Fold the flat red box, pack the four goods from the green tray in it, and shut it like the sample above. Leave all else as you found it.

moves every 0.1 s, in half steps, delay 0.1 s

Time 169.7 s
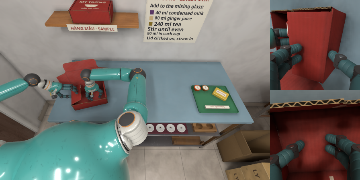C554 R431705377500600500404500473038t500471646i512527647m488527647e504640370 L396687372557581516422559477050t500534646i512467646m488467646e314633307

L510524507491500533500
L506518506493500521500
hold
hold
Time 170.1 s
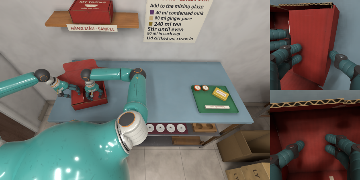C554 R431705377500600500404500473038t500471645i512527647m488527647e504640370 L397691373538592511412539474051t500535646i512467646m488467646e321630316

Rm500500501 Lt500498499
R504524501i500507502m500501500 Lt500499499i500503500m500503500
Rt500502500 L501512503499500502500t500493499i500504500m500504500
L501518503498500506500
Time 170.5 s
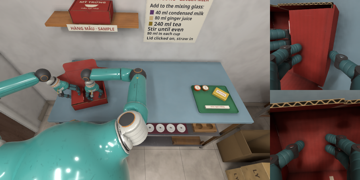C554 R431705377500600500404500473038t500471645i512527647m488527647e504640370 L397691373537592511411538474050t500535645i512468646m488467646e321630317

L501522503498500508500
L503522503496500505500i500503499m500503499
R502524501 L503516503
Rt500502501
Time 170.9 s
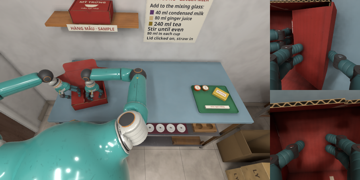C554 R431705377500600500404500473039t500472645i512527647m488527646e505640370 L397694373532594509410534473045t500532645i512470646m488470646e323631318

Li500501500
hold
L504506501500502500500
Ri500506502 L502510501499502504500
Rm500499500 L501516503498500508500m500501500
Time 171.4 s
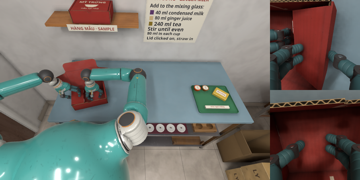C554 R431705377500600500404500473038t500472646i512527647m488527647e504640370 L397694373532594509409533474044t500532645i512470646m488470646e323631319

L501518503498500508500
L499518502495500509500t500495499i500503500m500503500
Rt500501500 L498518499495500509500
Ri500505502 L496518501497500510500i500504500m500504500
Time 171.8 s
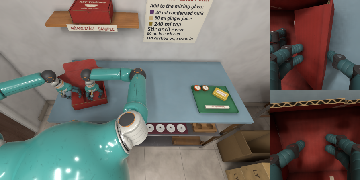C554 R431705377500600500404500473038t500472646i512528647m488527647e504640370 L396697373526596508408527473042t500530645i512471646m488471646e326631321

L496518501497500510500t500496500
L494516500497500510500i500504500m500503500
L492516499495500509500t500497500m500503500
L492516499495500509500t500497500i500504500m500504500
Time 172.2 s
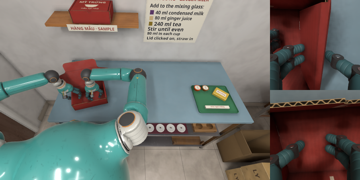C554 R431705377500600500404500473038t500472645i512527647m488527646e504640370 L395699373519598506406520472035t500526644i512473646m488473646e328630323

L492514498497502510500t500497500
Rm500500501 L492514499498502508500t500497500i500504500m500504500
L490514499498500508500t500496499i500505499m500505499
Lt500495499i500506499m500506499
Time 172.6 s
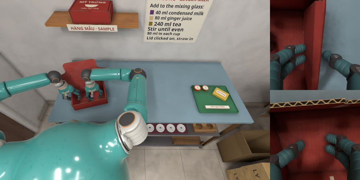C554 R431705377500600500404500473038t500472645i512527647m488527647e504640370 L394701372513599504405514473030t500523644i512476646m488476646e329631324

Ri500505502 L496504501t500495499i500506499m500506499
Rm500501500 L499502502500500500500t500495499i500507499m500507499
Rt500501501 Lt500495499i500508499m500508499
Lt500495498i500509498m500509498
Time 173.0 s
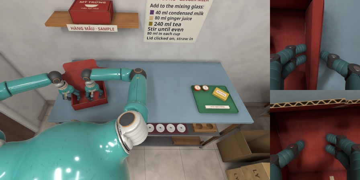C554 R431705377500600500404500473038t500472645i512527647m488526647e504640370 L394702372511599504405512473023t500518643i512477646m488477646e330631325

Lt500494498i500509498m500509498
Lt500493498i500510498m500510498
Ri500504502 Lt500492497i500510497
L492506499497500501500t500490497i500510497m500510497
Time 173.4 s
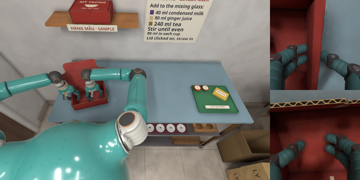C554 R431705377500600500404500473038t500472646i512527647m488527647e504640370 L394702372511599504405512473020t500517643i512480646m488480646e330631325

Rm500501500 L488510498i500511497m500511497
L486510498t500489496
Li500514496m500514496
L490510499497498503500i500515495m500515495
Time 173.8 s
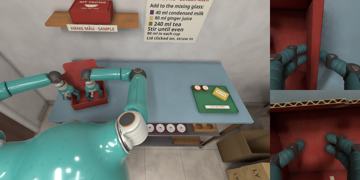C554 R431705377500600500404500473038t500472646i512528647m488527647e504640370 L393702372511599504405512473019t500515643i512479646m488479646e329631324

Lt500489495i500516495m500516495
Rt500500501 Lt500488495
Rt500499500i500503501m500499500 L488508498497500501500i500517494m500517494
L488506498498500499500t500487494m500518494
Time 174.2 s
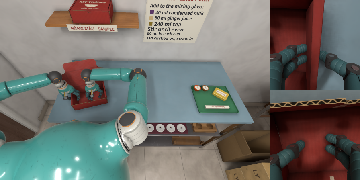C554 R431705377500600500404500473038t500472646i512528647m488527647e504640370 L393702372511599503405511472019t500515643i512479646m488479646e330631325

Rt500499500 L490504499499500497500t500486494i500518494
L494502500501500496500
Ri500502502 L496500501501500496500t500484492i500519493m500519493
Ri500501501 L496498501
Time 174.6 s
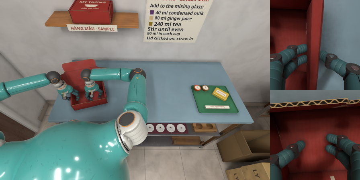C554 R430705377499600500404499473038t500473645i512529647m488528647e504640370 L392702372513599504405514473018t500515643i512480646m488480646e328631323

R506526500t500498501 L496498501499500497500t500483492i500519493m500519493
Lt500482491i500520493m500520493
Rt500498502i500500502 Lt500480490i500520492m500520492
Lt500479490i500519493m500519493
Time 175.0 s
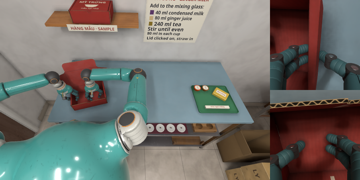C554 R430705377499600500404499473038t500473645i512529646m488528647e504640370 L392702371515599504405515473013t500514643i512483646m488483645e327631323

hold
Ri500500501 Lt500480490
R506526500t500497501i500500501 Lt500480490i500514495m500514495
R504496499i500499501 L503498503499500504500t500480489
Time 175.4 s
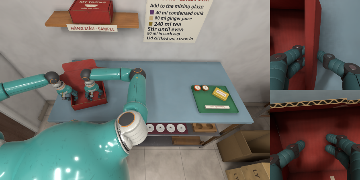C554 R430705377500600500404500473038t500473646i512528647m488527647e504640370 L392702371515599504405515472004t500510643i512489644m488490644e327631323

R503454499500498500500 L501500503499500508500t500479489
R497414495499500502500t500499500i500499500 L497502501498500512500i500515494m500516494
R497400484497506503500t500501499i500499499 L499506497496500513500
R497418478490518511500t500502499 L499510497495498515500
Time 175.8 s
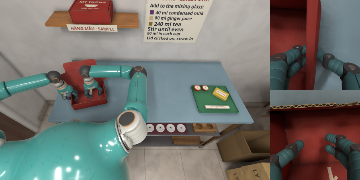C554 R430695377499600500404499473040t500470646i512527648m488527647e505635371 L392702372510600503404510472003t500510643i512489645m488489645e329630324

R498444474482532522500 L498510499496498513500
R500472481484526518500 L498510499497500510500
R498490493
R497500497497502501500
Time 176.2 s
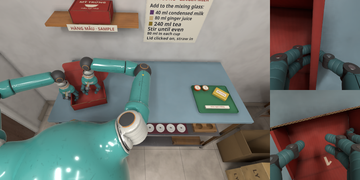C554 R430681372487599492401487490038t500472645i512527647m488527647e511632370 L392702372501600501404501472003t500510643i512489645m488489645e333629327

hold
hold
R499492491492518512500t500499500i500502500m500502500
R498482480482536524500t500490500i500510500m500510500e546508488
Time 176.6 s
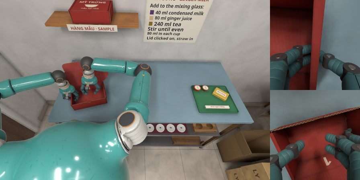C554 R429681371487599491401486491038t500472645i512527647m488527647e511632370 L392702372500600501404500472003t500510643i512489645m488489645e333629328

R498480474479542527500t500482500i500518500m500519500
R496484473477542526500t500475500i500525500m500525500
R495490471474542527500t500475500i500528500m500528500
R490490472474540527500t500472500i500529499m500524500
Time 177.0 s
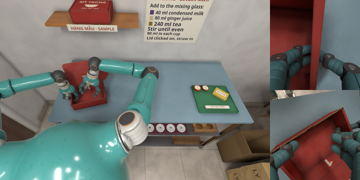C554 R428677366465592484408469524069t500456646i512542647m488542647e522635367 L392702372500600501404501472003t500510643i512489645m488489645e333629328

R486492470472538527500t500473498i500528497m500528497
R480496470471538526500t500482497i500519496m500520496
R474502471469536526500t500490498i500511497
R468504469466534527500t500494498m500505498
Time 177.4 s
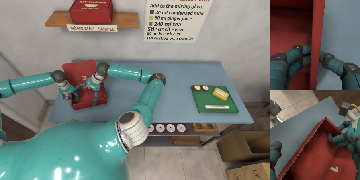C554 R425675359442579480428461557126t500425645i512575646m488574646e531641362 L392702372500600501404501472003t500510643i512489645m488489645e333629328

R464508467464532526500t500495498
R462508469464532526500t500498499
R460510468464532526500
R460510466464530526500t500501500e500558473
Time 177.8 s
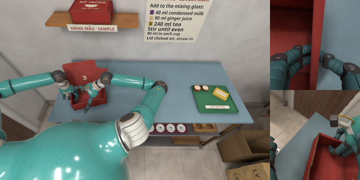C554 R417675352423560479453468582126t500419643i512579644m488579644e535652357 L392702372500600501404501472003t500510643i512489645m488489645e333629328

R460510466464530526500
R459512466464530526500
R454520466464528528500
R454528468467526531500 Lt500479488m500516493
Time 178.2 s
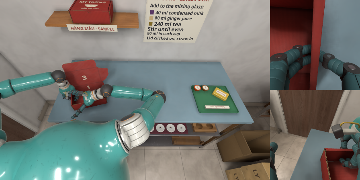C554 R407677344409539486479486597126t500420643i512579644m488579644e534668349 L392702372500600501404501472003t500510643i512489645m488489645e333629328

R461534479480516529500
R470534488493506523500
R484522497498502512500
hold
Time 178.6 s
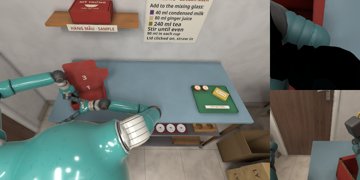C554 R398683339402516493493500600126t500420643i512580644m488579644e529685336 L392702372500600501404501472003t500510643i512489645m488489645e333629328

R498502499
hold
R500502500 L496508499497500501500
R499510502 L497510497497500503500
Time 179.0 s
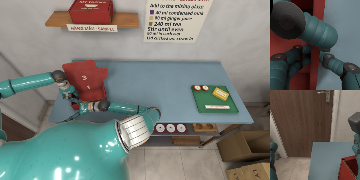C554 R398684339401515493493500600126t500420643i512580644m488579644e529686335 L392702372500600501404501472003t500510643i512489645m488489645e333629328

R499518502
R500520500 L497508497498500506500
R500520500
R499522502 L499508496496498505500
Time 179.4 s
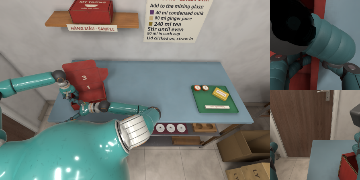C554 R398687339401515493493500600126t500420643i512580644m488579644e529686335 L391702372498600500404498472003t500510643i512489645m488489645e334629328

R499528502 L499508496496498505500
R500534500497500497500 L499508496496500505500
R500538500 L499508496496500505500
R500538500 L497508495496500505500
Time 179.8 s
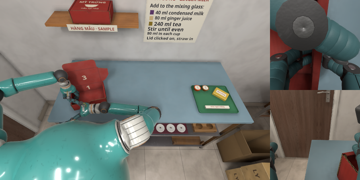C554 R397688339401513494493495600126t500420643i512580644m488579643e529685335 L392702372495600499404495471003t500510643i512489645m488489645e336629330

L497508495496500505500
Rm500499501
hold
hold
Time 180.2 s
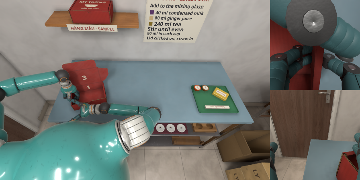C554 R397689339401512494493491599126t500420643i512580644m488580643e529686335 L392702372492600498404492471003t500510643i512489645m488489645e337629330

R499538502 L497508495497500503500
R499544502 L499508496496500505500
R501544503 L499508496496500505500
R502544501 L497508495496500505500t500478487i500514495
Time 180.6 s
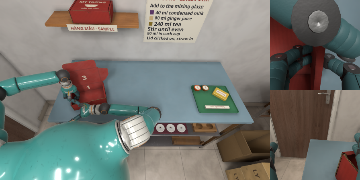C554 R397689339401512495494489599126t500420643i512580644m488579644e529685335 L392702372490599497405490471003t500510643i512489645m488489645e338629331

R500542500 L497508495
hold
hold
R500546500 L497510495497500501500
R500548500 L497510495497500503500
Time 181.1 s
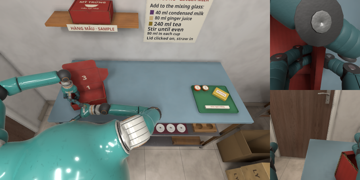C554 R397690339401512495494488599126t500420643i512580644m488579644e529686335 L392702372489599497405488471003t500510643i512489645m488489645e339629332

R500548500 L497512495
L497512495497500503500
hold
L497512495
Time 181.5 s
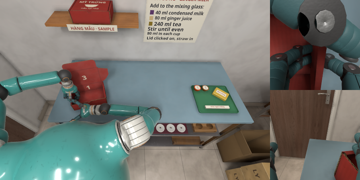C554 R397690339401511496494487599126t500420643i512580644m488579644e529685335 L392702372487599497405487471003t500510643i512489645m488489645e340629332

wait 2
R500548500 L497514495
R500552500 L497514495497502503500
L497516495
L497516495495500503500
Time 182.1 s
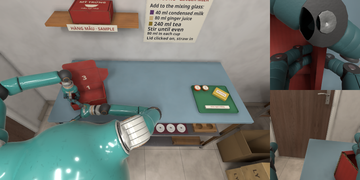C554 R397690339401511496494486599126t500420643i512580644m488579644e529685335 L392702372486599497405486472003t500510643i512489645m488489645e340629332

L497516495
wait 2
Lt500482490i500510497m500513495
Lt500484491i500508497m500511496
Lt500486493i500506498m500509497
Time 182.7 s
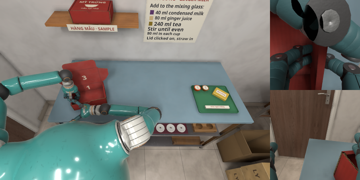C554 R397690339401511496494486599126t500420643i512580644m488579644e529685335 L392702372486599496405485472003t500510643i512489645m488489645e341629333

Lt500487494i500505499m500508498
Lt500488494m500507498
Lt500489495i500505499
Li500505499
Lm500507498
Lt500490495i500505499
Rm500500499
hold
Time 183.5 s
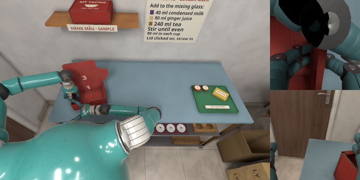C554 R397690339401511496494486599126t500420643i512580644m488579644e529685335 L392703371485599496405485472005t500510643i512488646m488488645e341629333

Lm500507498
R501548498
R500536500m500500501 L499510497499500496500t500491496
R502520501 L497508497501500492500
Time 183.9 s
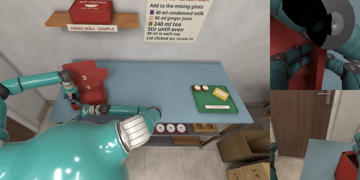C554 R397690339401511495494486599126t500420643i512580644m488579643e529685335 L392703371486599496405485472005t500510643i512488646m488488646e341629333

R500508500 L497506497501500490500
R500496500475498494500 L497502497501500490500
R501486498 L499500497501500490500
R501478498 L499498497501500490500
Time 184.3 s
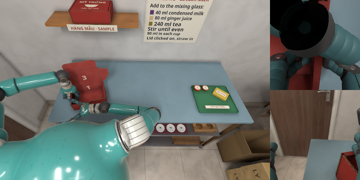C554 R398688339401515494493495600126t500420643i512580644m488578644e529686335 L391702371493600498404493472005t500510643i512487647m488487646e337629330

R499482497m500501500 Lt500491496i500507497m500509497
hold
R500502500
hold
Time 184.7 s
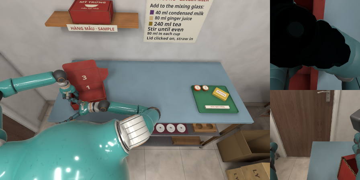C554 R397685339401515493493499600126t500420643i512580644m488580644e528686335 L391702371496600499404496472005t500510643i512487647m488488646e335629329

hold
hold
L501506498
R501504498 L501508496
L501506496
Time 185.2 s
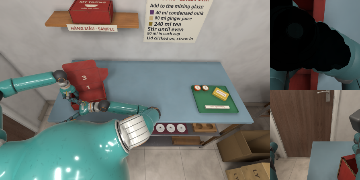C554 R397685339401515493493500600126t500420643i512580644m488579644e529686335 L391702371496600499404496472005t500510643i512487647m488488646e335629329

hold
hold
L500502500499500497500t500492497m500507497
L500502500499500496500t500497499i500503499m500503499
L500500500502500494500t500501500i500499500m500499500
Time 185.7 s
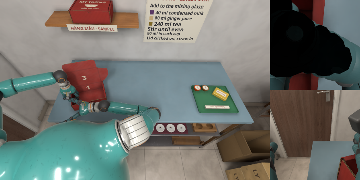C554 R398685339401515493493500600126t500420643i512580644m488579644e529686335 L392702371497600499404497472005t500510643i512487647m488488646e335630329

Lt500502500i500498500m500498500
L500502500501500498500t500502500i500497500m500498500
L501502498
Li500499500m500499500
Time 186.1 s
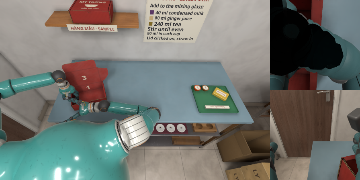C554 R397685339401515493493500600126t500420643i512580644m488579644e529686335 L392702371500600500404500472009t500512643i512485647m488486646e333630328

hold
L500502500t500501500i500499500m500499500
Lt500503501m500499500
L500500500t500504502m500499500
Lt500504502m500499500
Lt500503501
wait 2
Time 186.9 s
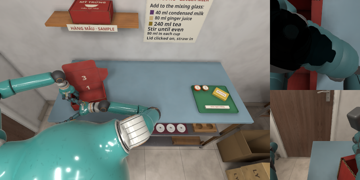C554 R397685339401515493493500600126t500420643i512580644m488579644e529686335 L392702371500600500404500472016t500517645i512483647m488484646e333630327

R500512500
R500524500
R500528500
R500532500
